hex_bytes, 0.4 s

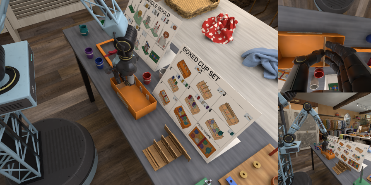R -69 790 676, -6 99 9, -54 -11 83, 0, tips 0 -11 175, 30 9 178, 0 9 178, -30 9 178. Base. Camera 863, 0 80 61, 100 0 0

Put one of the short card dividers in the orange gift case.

7FF7E68FB800800800FF38008008008008008008007EE7FC8007EF7FD800800800
